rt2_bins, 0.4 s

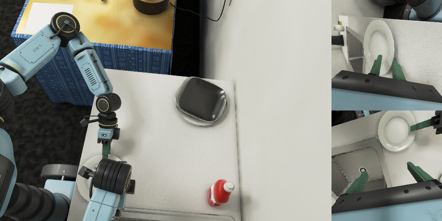R 421 18 1119, 0 0 -100, 0 100 0, 110. L 329 172 939, 0 -75 -67, 0 67 -75, 27. Camera 505 -106 1924, 3 45 -89, 99 7 7

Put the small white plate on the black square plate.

0 128 128 128 128 128 128 0 128 127 127 128 128 128 255
